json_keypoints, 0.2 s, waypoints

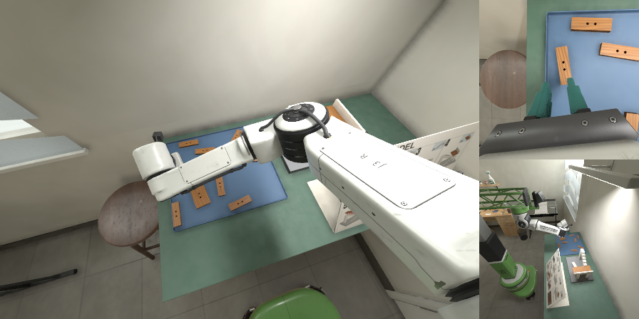R 846 329 60, 40 7 -91, 18 -98 0, 31. Base. Head -17 60. Camera 506 176 612, 48 -15 -87, -29 -96 0
{"arm": {"points": [797.2, 320.9, 169.9, 841.1, 354.2, 60.3, 850.1, 304.3, 60.5]}, "base": [0.0, 0.0, 0.000], "head": [-0.299, 1.049]}

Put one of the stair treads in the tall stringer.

{"arm": {"points": [794.4, 311.8, 168.3, 837.6, 351.5, 58.9, 848.3, 288.7, 58.9]}}
